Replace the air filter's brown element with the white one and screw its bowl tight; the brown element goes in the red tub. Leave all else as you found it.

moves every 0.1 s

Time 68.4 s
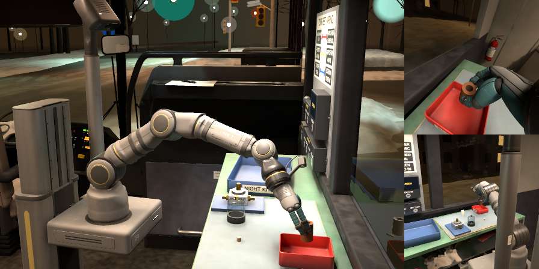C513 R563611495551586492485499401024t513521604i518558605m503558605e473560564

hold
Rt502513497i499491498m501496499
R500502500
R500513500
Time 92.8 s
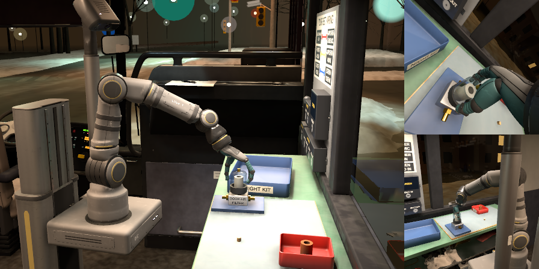C513 R527609584499600499595500469059t513503605i518575606m504575605e429534577

R501499498501457500500
R500499497500459500500
R500499498500459499500
R501498499500454499500
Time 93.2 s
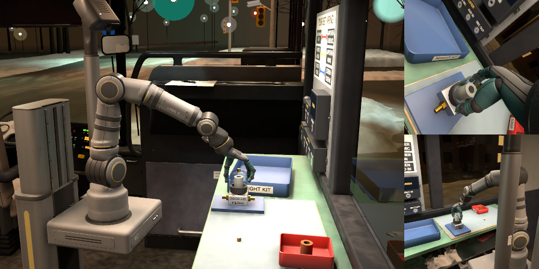C513 R527609584498600499597502525059t513503605i518575606m504575605e430534577

R501498500501449499500
R502498500501443499500
R502499500502436499500
R501500500501434500500e561527516
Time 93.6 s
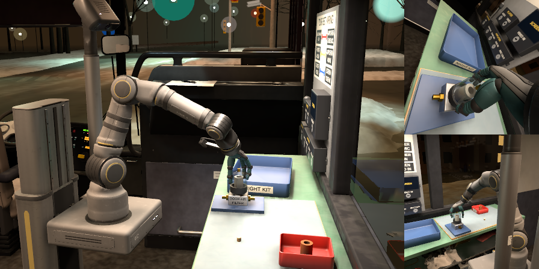C513 R527609584500600498564501577059t513503605i518576605m504575605e443537585

R501501499501434500500
R500501499501445501500t500505500i500495500m500494500
R499501499501459501500t500510500i500490500m500489500
R499500499501479501500t500507500i500493500m500493500
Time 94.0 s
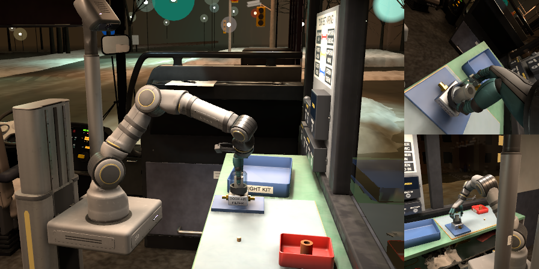C513 R528609584500600499502501600051t513508605i518571606m503571605e459546587

R499500499501497500500t500503500i500499500m500501500
R499500499500517500500t500510499i500496500m500499499
R499500499500536500500t501517498i500490499m500496499e472483504
R499500500500552500500t502517498m500494499
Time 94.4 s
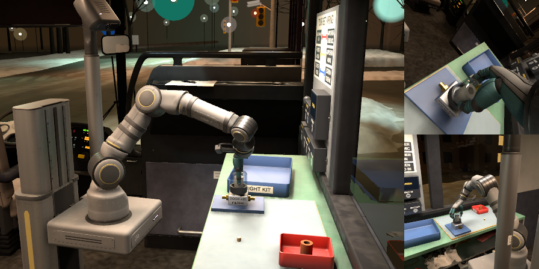C513 R528609584500600500512500599048t512510605i518570606m503571605e457545587

R500499500500563500500t502519497i499486498m500491498
R500499500500566500500m500490499
R500500499500562500500m501491499
R499500498500557500500
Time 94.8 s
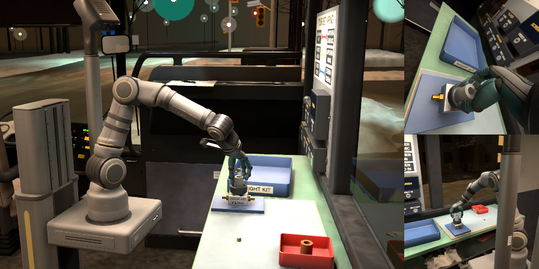C513 R528609584499600499575501566047t512510604i518570605m503570605e439536584

R499500498500550500500
R500500499500545499500
R500500499500541499500
R501499500500540499500
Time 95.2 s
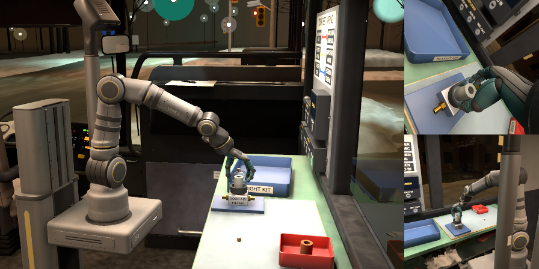C513 R527609584499600500599501516047t513511604i518571605m504571605e430534576

R501500499500542499500
R501499499499546499500
R501499499499551499500
R501499498499558499500e518505539
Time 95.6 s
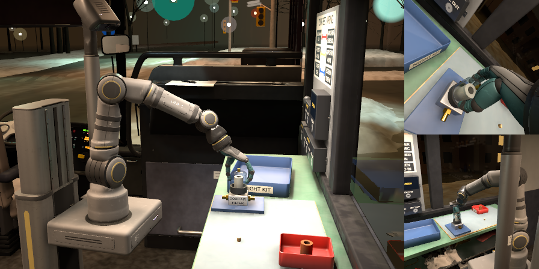C513 R528609584499600501594501466047t513511604i518571605m504571605e430534578

R501499498499565499500
R501499498499570500500
R501499498499570500500
R500499498499567500500
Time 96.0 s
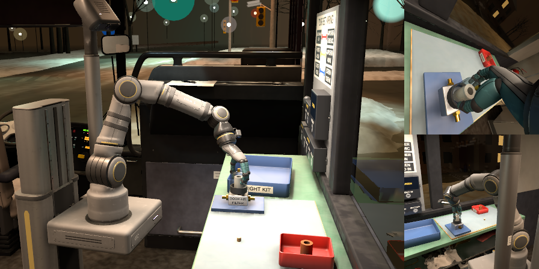C513 R528609584500600500542500409047t513509604i518569605m504569605e440539597

R500500498499559500500t501514498i499492499m500495499
R500500499500544500500t500504500i500498500m500499500
R500499499500529500500t500499500i500501500m500501500
R500499499i500502500m500502500
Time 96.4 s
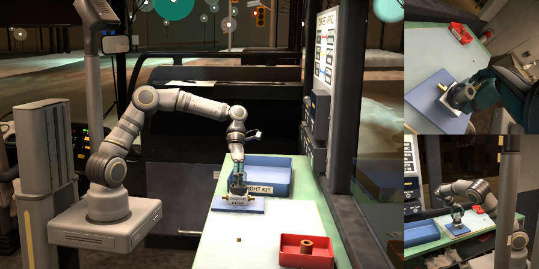C513 R528609584500600500486500401050t513507604i518570605m504570605e451549607

R500500499500506500500t501499500i500503500m500502500
Rt501498500i500503500m500503500
Rt500495500i500505500m500505500
Rt500497500i500503500m500504500
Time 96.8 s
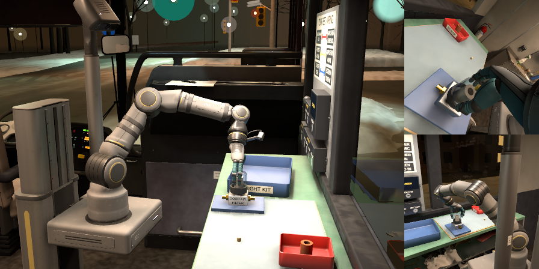C513 R528609584500600500481500402056t513505604i518574605m504573605e453550607

Rm500502500
R500499499500496500500
R500499499500490500500
R500499499500475500500
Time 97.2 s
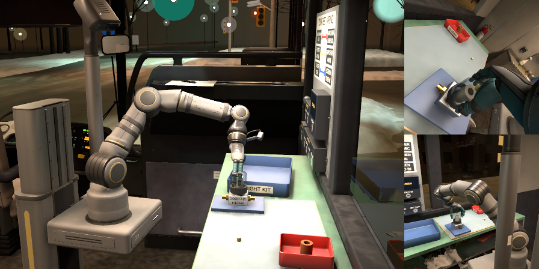C513 R528609584500600500485500401059t513503604i518575605m504575605e452549607

R500499499500459500500i499500500
R499499499500445500500
R499500499500436500500
R499500500500431501500
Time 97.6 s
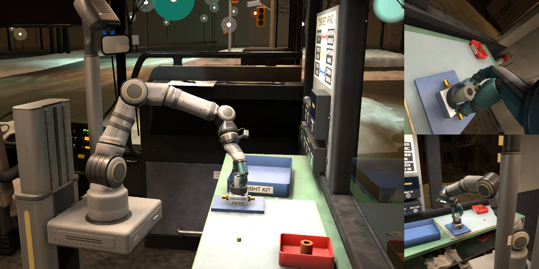C513 R528609584500600500530500405059t513503604i517575605m504575605e440540598

R500501500500429501500
R500500501500434500500
R499500500501442499500
R499499499501449500500
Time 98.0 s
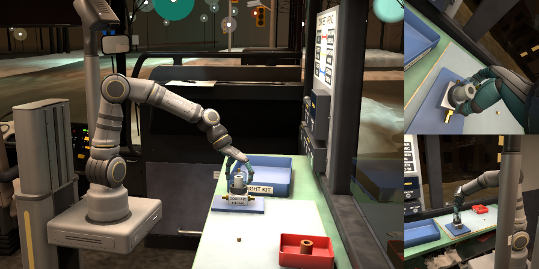C513 R528609584499600499589500455059t513503604i517575605m504575605e431534579

R500499498501454500500
R501499498500458500500
R501499498500460500500
R500499498500460500500
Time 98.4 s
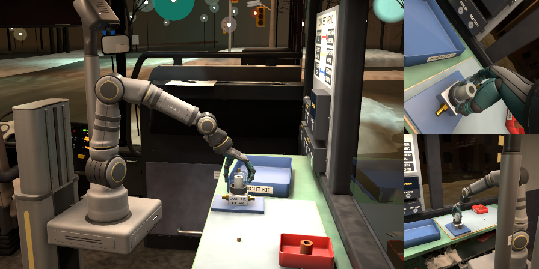C513 R527610584499600499599501513059t513503604i517575605m504575605e429534576

R501498499500456499500
R501498500501451499500
R502498500502444499500
R502499500502437499500e555521525
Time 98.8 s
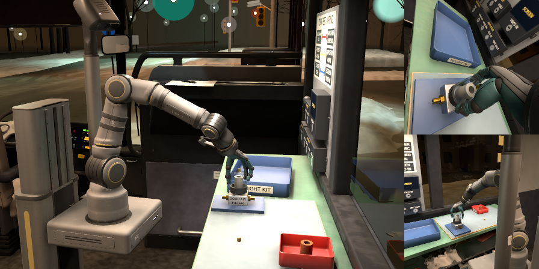C513 R527609584499600498578502562060t513503604i517575605m504575605e438536583

R501500499502433500500
R500500499501434500500
R499501499501443501500t499506500i500495500m500495500
R499501499501458501500t499511500i500489500m500489500
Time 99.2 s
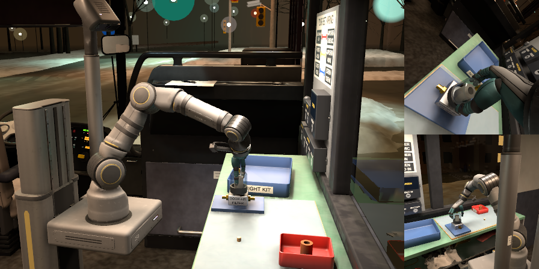C513 R528609584501600499523501597059t513503604i517575605m504575605e456544587

R499501499501477501500t500504500i500498500m500499500
R500500499500495500500t500508500i500496500m500499499
R499500499500515500500t501515499i500491500m500497499e491493504
R500499500500534500500t501518498i500488499m500494499
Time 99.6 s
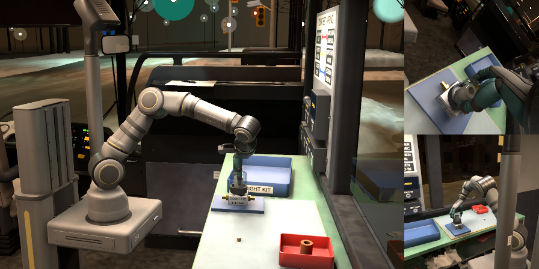C513 R528609584500600500500500600049t513509605i517571605m503571605e460547586

R500500500500551500500
R500500500500562500500t501519497i500486498m500492499
R500500499500565500500t501520497
R500500499500562500500
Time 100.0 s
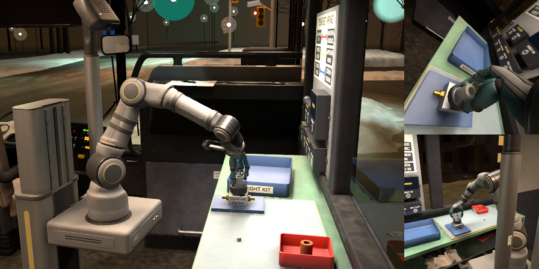C513 R528609584500600499560501580047t512510605i518569605m503570605e444538586

R500500498500557500500
R500500498500551499500
R500500498500545499500
R501500498500540499500
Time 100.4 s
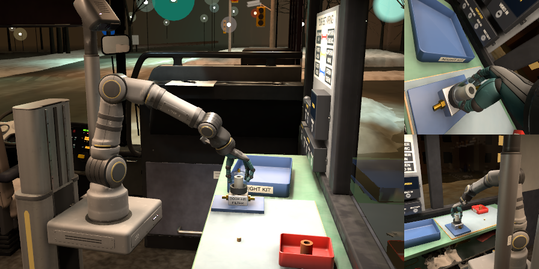C513 R527609584499600500596501529047t512511605i519571605m503571605e431534577

R501500499500538499500t503518497m500491499
R501500499499541499500
R501499498499545499500
R501499498499549500500
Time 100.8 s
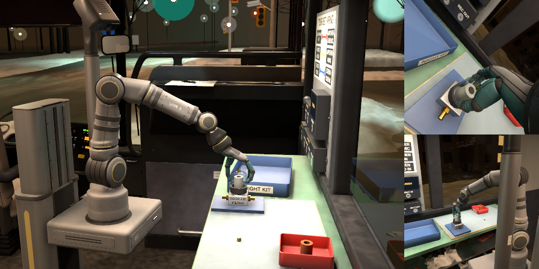C513 R528609585500600501598501483047t513511605i519571605m503571605e429534576

R501499497499557500500
R501499497498564500500e524511553
R501499497498570500500
R501499498498571500500
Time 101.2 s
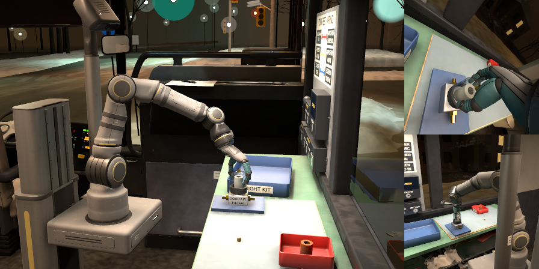C513 R528609584500600501564501423047t515509605i519569605m504569605e436536591

R500499498499568499500t499520497i498487499m500494499
R500500498499561500500t499516498i499491499m500496499
R500500498500547500500t500506500i500497500m500499500
R500500498500531500500t501500500i501501500m500501500
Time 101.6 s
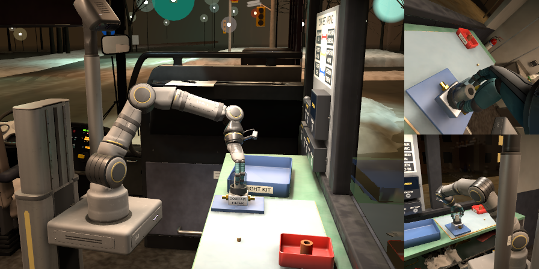C513 R528609584500600500502500400048t514509605i518569605m504569605e449547606

R499499498500511500500t501499500i500502500m500501500
R499500499500494500500t501499500i500502500m500502500
R500499499500473500500t501499500i500503500m500503500
R500499499500456500500t500496500i500504500m500505500
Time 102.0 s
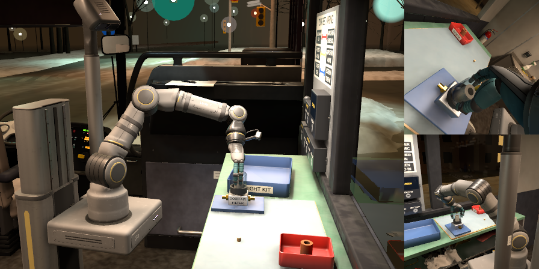C513 R528609584500600500495500400053t515506605i519572605m504572605e449547606

R500499499500441500500t499496500
R499500499500434501500t498498500i499502500m500502500
R500501500500430500500
R500501501500430500500
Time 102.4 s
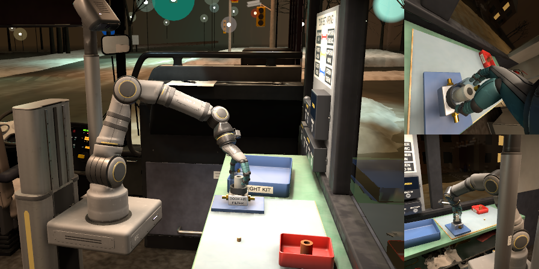C513 R528609584500600500562500422059t513503605i518575605m504575605e436537591

R499500501500436500500
R499499500500444500500
R499499499501450500500
R500499499501455500500
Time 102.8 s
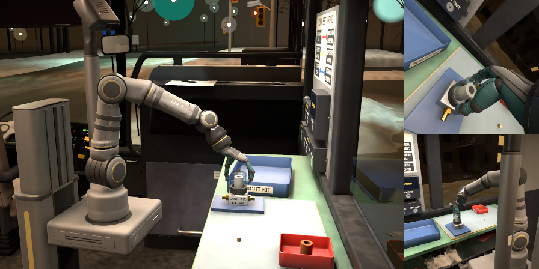C513 R527610584499600499598501481059t513503605i518575605m504575605e429534576

R500499498501459500500
R501499498500461500500
R501499498500459500500
R501498498500454499500
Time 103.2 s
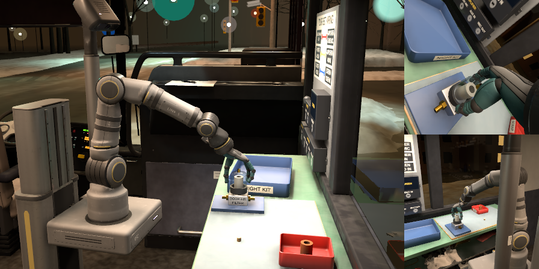C513 R527610584499600499598502522059t513503605i518575605m504575605e431534577

R501498500501449499500
R502498501502441499500
R501499500502435499500e558523523
R501500500502433500500
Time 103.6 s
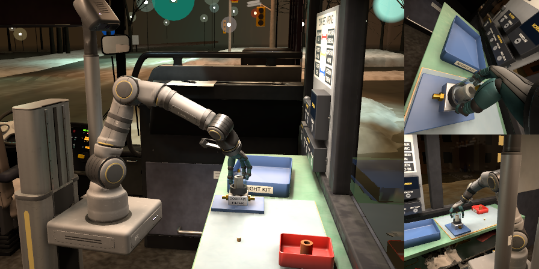C513 R527609584500600499560501580060t513503605i518575605m504575605e444538586

R500501499501435500500i500499500m500499500
R500501499501448501500t500506500i500493500m500493500
R499501498501463501500t500511500i500488500m500489500
R499500499501479501500t500511500i500494500m500495500
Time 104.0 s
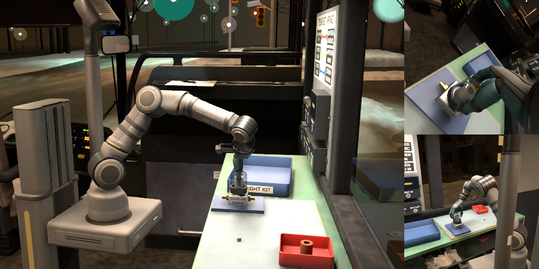C513 R528609584501600499504501600053t513506605i518572605m504571606e460547587

Rt499500500i500499500m500500499
R499500498t500507500i500495500m500498499
Rt501514499i500489499m500494499
Rt502518498i500487499m500493499
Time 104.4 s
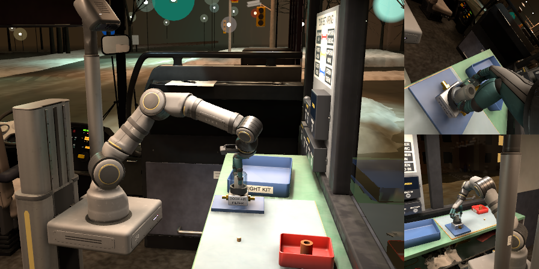C513 R528609584500600500491500600047t512510605i518570605m503570605e462548586

Rt502518497i500486498m501491499
R499500499500502500500t502518497i500486498
R499500499500507500500
R499500499499516500500
R499500499499533500500e476484505
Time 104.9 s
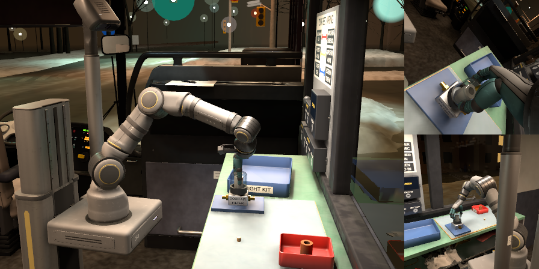C513 R528609584500600500502500600047t512509604i518569605m504569605e460547586

R500499499499548500500
R500499499500561500500
R499500498500566500500
R499500498500564500500
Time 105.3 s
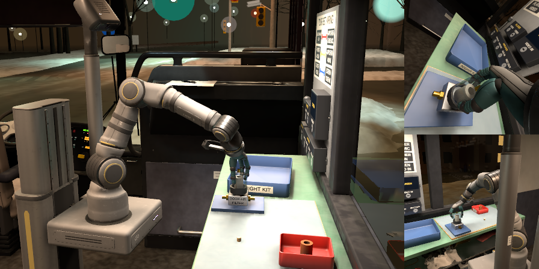C513 R528609584500600499564501577047t512509604i518569605m504569605e446539587

R498500498500560500500t503519498
R499500498500554499500
R499501498500548499500
R500501499500542499500
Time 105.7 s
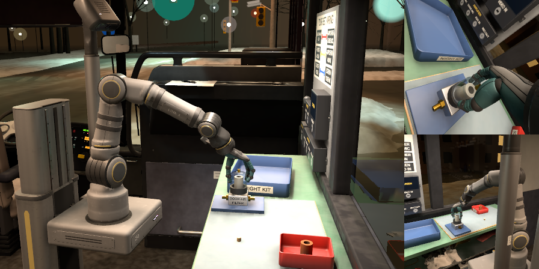C513 R528609584499600499595501532047t513511605i518571605m504570605e431534578

R500500500501540499500
R500500500500541499500
R500500500500544499500
R501500499500547499500
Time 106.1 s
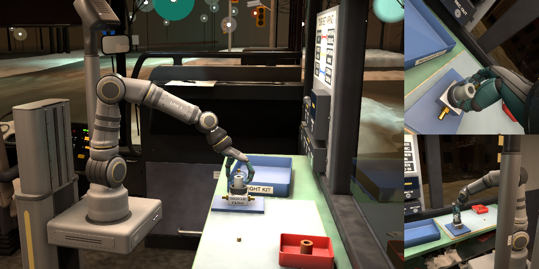C513 R528609584499600500598501478047t514511605i518571605m504570605e429534576

R501500499500555499500
R501500499499563499500
R501500499499569499500e529516559
R501500499499570499500
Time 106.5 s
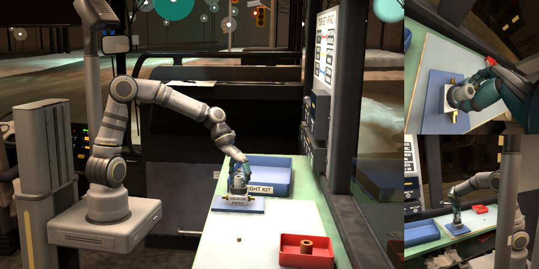C513 R528610584499600500566501425047t515509605i518569605m504568605e436536589

R500500499499568499500
R500500499500563499500t500517498i499489499m500495499
R500500499500550500500t500507500i500496500m500498500
R500500499500535500500t501500500i500501500m500501500
